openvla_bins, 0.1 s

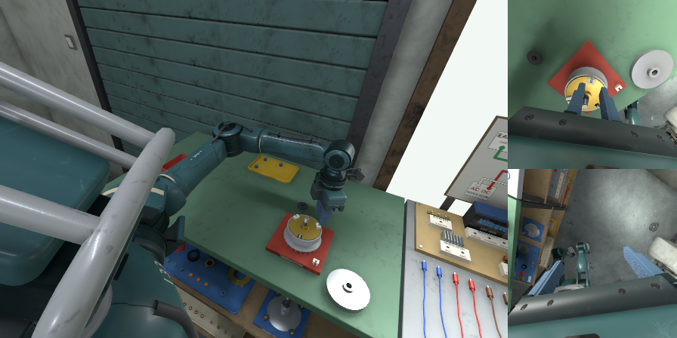R 193 334 82, -4 81 58, 17 58 -80, 110. L 195 137 700, -5 81 58, 9 58 -81, 27. Base. Camera 633, 4 -81 -58

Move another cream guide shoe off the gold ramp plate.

128 128 128 128 128 128 255 128 131 130 128 130 129 63 128 128 128
